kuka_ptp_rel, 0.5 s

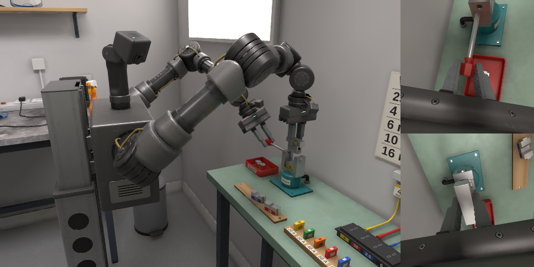R joints 135 13 -130 77 -75 48 50, 578 -213 1016, 0 0 -100, -100 -8 0, 20. L joints 127 9 -117 102 -30 4 99, 567 -70 966, 37 -54 -76, -92 -8 -39, 22. Torso joints 555. Base. Camera 7 -975 1363, 29 90 -33, 95 -31 -1

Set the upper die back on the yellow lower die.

R: PTP_REL {A1 -3.17, A2 2.31, A3 2.46, A4 4.01, A5 1.99, A6 -5.18, A7 4.11}
R: GRIP(41.9)
L: PTP_REL {A1 0.04, A2 0.05, A3 0.02, A4 0.10, A5 -0.01, A6 -0.05, A7 0.03}
L: GRIP(0.2)
